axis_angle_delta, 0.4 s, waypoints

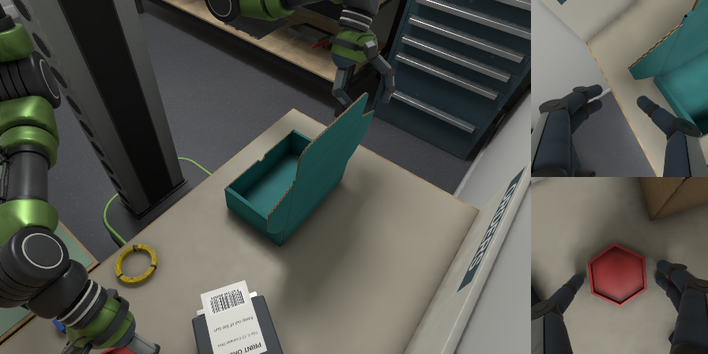R 555 -430 840, 18 -25 -95, -80 -60 1, 101, tips 0 -60 145, 12 59 146, -12 59 146. L 592 221 995, 55 -4 -83, -54 -78 -32, 48, tips 0 33 145, 12 -32 147, -12 -32 146. Base. Camera 787 -359 1447, -39 48 -78, 76 65 2

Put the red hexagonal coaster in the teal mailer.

right position: 0.0 0.0 -0.1; rotation: 0.71 -0.71 0.02 0.1; gripper: 7.3; thumb: 0.0 1.6 0.0; index: 0.0 -1.6 0.0; middle: 0.0 -1.5 0.0
left position: 0.0 -0.1 0.0; gripper: 4.8; thumb: 0.0 0.0 0.0; index: 0.0 -0.1 0.0; middle: 0.0 0.0 0.0
base: 0.0 0.0 0.0
